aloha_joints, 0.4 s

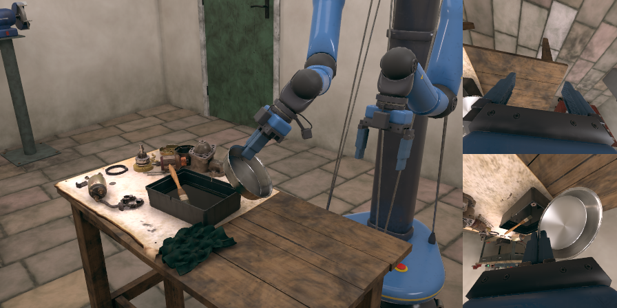R joints -28 34 69 -38 -83 55, 686 -45 168, 54 -40 -74, 50 86 -9, 6. L joints 1 11 114 0 -113 -1, 514 223 170, 21 1 -98, 0 100 1, 94. Torso joints 621. Camera 1437 659 601, -65 -66 -39, -70 71 -3
[0.016, 0.193, 1.989, -0.002, -1.975, -0.017, 1.00, -0.491, 0.585, 1.198, -0.658, -1.443, 0.957, 0.06, 0.621]

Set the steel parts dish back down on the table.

[0.017, 0.193, 1.990, -0.001, -1.975, -0.017, 1.00, -0.469, 0.600, 1.192, -0.389, -1.459, 1.015, 0.00, 0.621]
